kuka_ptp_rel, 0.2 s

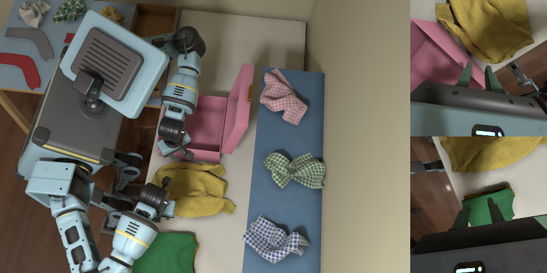R joints 127 64 -87 136 100 -94 -18, 359 -255 943, -1 0 -100, 100 0 -1, 40. L joints 139 11 -100 113 104 -78 46, 374 -13 930, 1 1 -100, -79 -61 -2, 30. Torso joints 367. Base. Camera 578 -639 2399, -7 43 -90, 99 13 -1

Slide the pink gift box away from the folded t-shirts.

R: PTP_REL {A1 0.03, A2 0.00, A3 0.03, A4 0.10, A5 -0.46, A6 -0.04, A7 0.18}
L: PTP_REL {A1 0.12, A2 1.31, A3 -0.55, A4 -0.21, A5 0.24, A6 0.07, A7 5.26}
